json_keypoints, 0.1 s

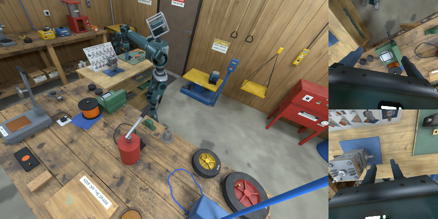R 471 -362 1095, 1 0 -100, -68 -73 -1, 40. L 390 357 1351, 0 0 -100, 0 100 0, 110. Base. Camera 433 1571 1887, -26 -67 -69, -96 25 12
{"right": {"points": [470.1, -362.3, 1214.7, 491.0, -340.1, 1094.9, 450.3, -383.8, 1094.5]}, "left": {"points": [389.5, 357.4, 1471.0, 389.9, 421.9, 1350.7, 390.1, 291.9, 1351.2]}, "base": [0.0, 0.0, 0.000]}

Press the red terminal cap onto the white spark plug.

{"right": {"points": [433.3, -402.5, 1184.7, 452.7, -378.9, 1064.9, 415.1, -425.3, 1064.5]}, "left": {"points": [389.2, 357.2, 1471.1, 389.6, 421.9, 1350.9, 389.9, 291.9, 1351.3]}}
